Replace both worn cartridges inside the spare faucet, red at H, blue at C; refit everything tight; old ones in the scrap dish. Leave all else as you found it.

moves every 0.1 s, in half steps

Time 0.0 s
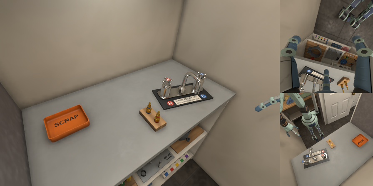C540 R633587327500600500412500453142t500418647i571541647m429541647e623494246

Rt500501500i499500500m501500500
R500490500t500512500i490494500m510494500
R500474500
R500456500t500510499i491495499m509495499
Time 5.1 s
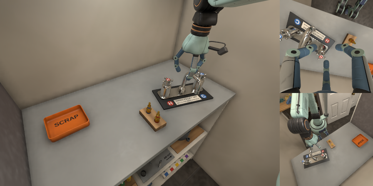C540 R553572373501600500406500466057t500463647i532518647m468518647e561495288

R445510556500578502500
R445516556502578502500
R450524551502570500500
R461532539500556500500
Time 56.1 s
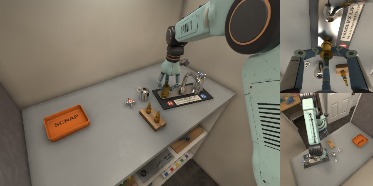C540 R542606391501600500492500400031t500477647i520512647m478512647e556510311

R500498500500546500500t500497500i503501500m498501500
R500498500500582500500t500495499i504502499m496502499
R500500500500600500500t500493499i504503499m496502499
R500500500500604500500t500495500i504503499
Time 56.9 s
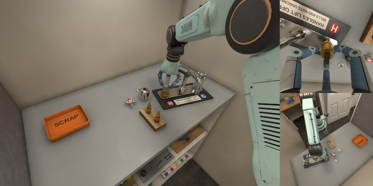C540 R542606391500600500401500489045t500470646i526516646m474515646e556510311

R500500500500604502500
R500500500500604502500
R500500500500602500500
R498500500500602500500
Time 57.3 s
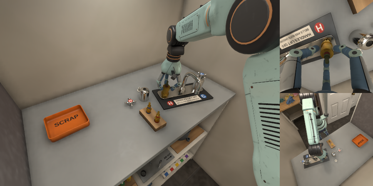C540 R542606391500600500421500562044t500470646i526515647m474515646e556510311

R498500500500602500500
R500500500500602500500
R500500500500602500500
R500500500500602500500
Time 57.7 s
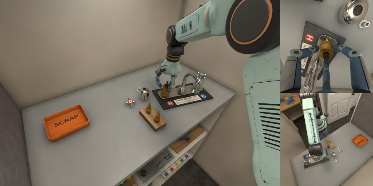C540 R542606391500600500486500599044t500470646i526515647m474515646e556510311

R500500500500602502500
R500500500500604502500
R502500500500604500500
R500500500500602500500
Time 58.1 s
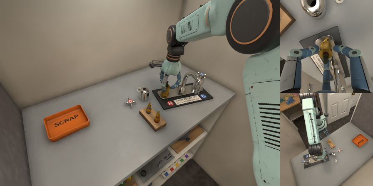C540 R542606391500600500560500580044t500470646i526515647m474515646e556510311

R500500500500602500500
R500500500500602500500
R500500500500602500500
R500500500500602500500
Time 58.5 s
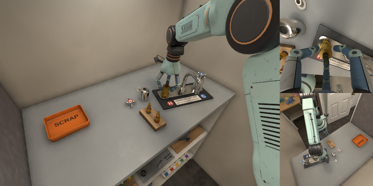C540 R542606391500600500599500516044t500470646i526515647m474515646e556510311

R500500500500602500500
R500500500500598500500t500504500i495497500m504498500
R500500500500576500500
R500500500500550500500t500504500i495497500m504498500
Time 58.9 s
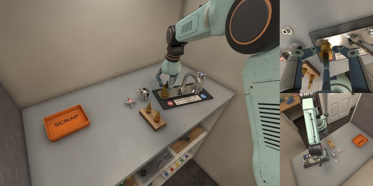C540 R542606391500600500589500454037t500473646i522513647m477514646e556510311

R500500500500524500500t500504500i495497499m504497500
R500500500500508500500t500504500i495497500m501499500
Rt500499500i499499500
Rt500508496i488493494m512492494
Rt500516492i479488487m522487488
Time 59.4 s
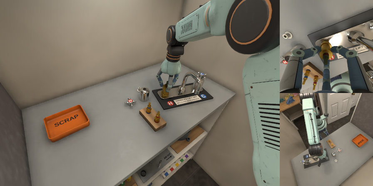C540 R542606391500600500585500448033t500475646i519511647m478513646e556510311

Rt500518492i478487486m523486487
R498500500i479488488m522487488
R496500499
Rt500517492i478487487m523486487
Rt500520491i475485484m525484485
Rt500522489i472484481m528482482
Rt500523488i471483480m529481481
R498498500500488500500t500520490i474484483m526483484
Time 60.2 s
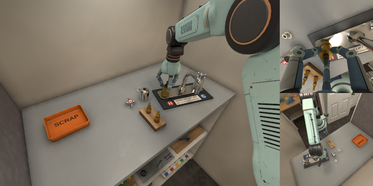C540 R542606391501600500585500448030t500477645i518511646m480513646e556510311

R498498500500466500500t500518491i476485485m524484486
R496498499500440502500t500517492i477486486m522485487
R498498500500414502500t500516493i478487487m521486488
R498498500502398500500i479487488m520486489
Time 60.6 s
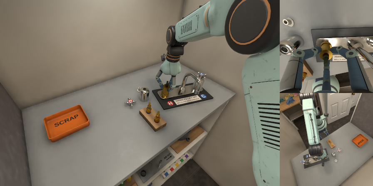C540 R542606391500600500599500488030t500477645i518511646m479513646e556510312

R498498500502394500500t500515493
R498500498500392500500i481488489m520487490
R498500498500394500500t500515494m519487490
R500498498500394500500m519488490
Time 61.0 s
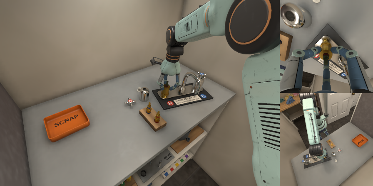C540 R541606391500600500584499555030t500476646i518511646m479512646e556510311

R500498498500394500500
R500500498500394500500i481489490
R502500498500394500500
R502500500500394500500
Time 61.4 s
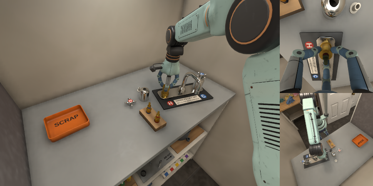C540 R541606391500600501509499600030t500476646i518511646m479512646e556510311

R502500500498394500500
R502500500500392500500
R502500500500394500500
R502498500500394500500i482489490m518489491
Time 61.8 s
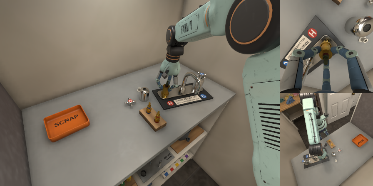C540 R541606390500600500435500576030t500476646i518511646m479512646e556510311

R503500503500392500500
R503500503500392500500
R502498502500394500500
R501500504502392500500
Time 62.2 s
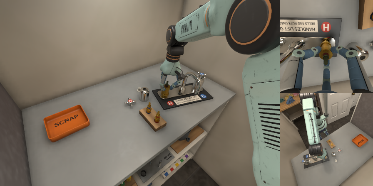C540 R541606390500600499400500507030t500476646i519511646m480512646e556510311

R501500504502392500500
R501498504502394498500
R501500504500396498500
R499500504500394500500
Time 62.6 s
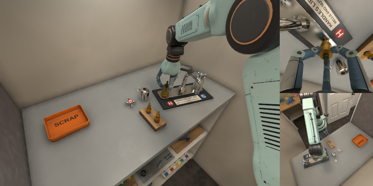C540 R541606390500600499426500433030t500476646i519511646m480513646e556510311

R499498504502394500500
R499500504502404500500
R497500503500426500500
R497500503500456500500t500508497i490494495m509493496
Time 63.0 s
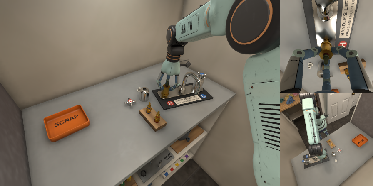C540 R542606390500600499485499401030t500476646i519511646m480513646e556510311

R497500503502486500500t500500501i499500500m501500500
R497500503502524500500t500498500i502501500m498501500
R498500502500566500500t500496500i503501500m496502500
R500500502500594500500
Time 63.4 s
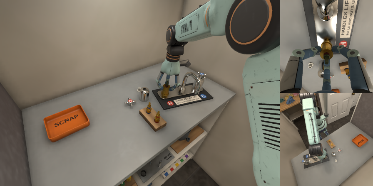C540 R541606390500600500471500404036t500474646i523513647m478514646e556510311

R500500502500604500500i501501500m498500500
R500500500500604500500
R500500500500602500500
R500500500500602500500
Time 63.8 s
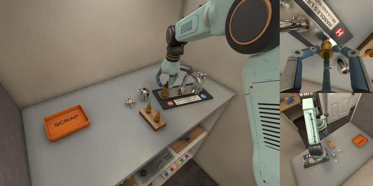C540 R541606391500600500412500453040t500472646i524513647m476515646e556510311

R500500500500602500500i502501500
R500500500500604500500t500499500m499500500
R500500500500604500500i502501500
R500500500500602500500t500499500
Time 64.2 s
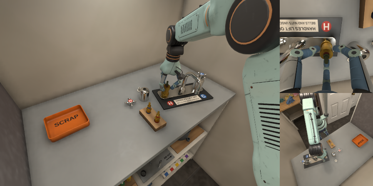C540 R541606391500600500404500528041t500471646i525514647m475515646e556510311

R500500500500602502500t500499500m499500500
R500500500500604502500
R500500500500604500500
R500500500500602500500
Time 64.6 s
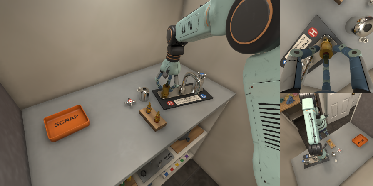C540 R541606391500600500450500587043t500470646i526515647m475515646e556510311

R500500500500602500500
R500500500500604500500
R500500500500604500500
R500500500500604502500
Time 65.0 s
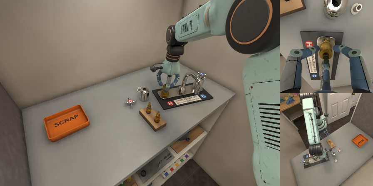C540 R541606391500600500526500597043t500470646i526515647m475515646e556510311

R500500500500602502500
R500500500500602500500
R500500500500602500500
R500500500500602500500
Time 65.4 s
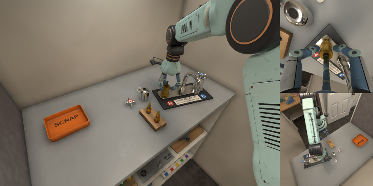C540 R541606391500600500586500552043t500470646i526515647m475515646e556510311

R500500500500602500500
R500500500500602500500
R500500500500604500500
R500500500500588500500t500504500i495498500m503498500
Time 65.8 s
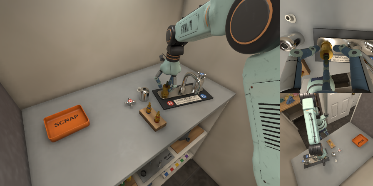C540 R541606391500600500597500478043t500470646i526515647m475515646e556510311

R500500500500564500500
R500500500500536500500t500504501i495497500m503498501
R500500500500516500500t500504501i495497500m503498501
Rt500505500i498499500m504498500
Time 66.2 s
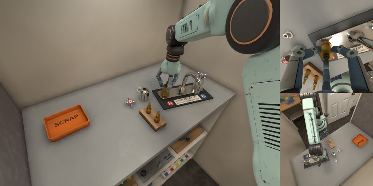C540 R541606391500600500585500448034t500475647i521512647m477513647e556510311

Ri500500499m501500500
Rt500507497i491495496m509495496
R500500500500488500500t500511495i484491493m515491493
R500500500500466500500t500512494i483490492m516490492
